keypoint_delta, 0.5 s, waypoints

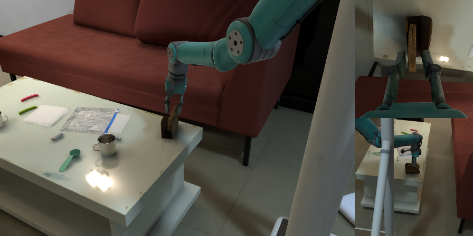R -23 658 1118, -12 99 2, -97 -12 20, 31. Camera 758, -1 53 85, 100 1 0

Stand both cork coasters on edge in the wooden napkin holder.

R502483500504500499495499501
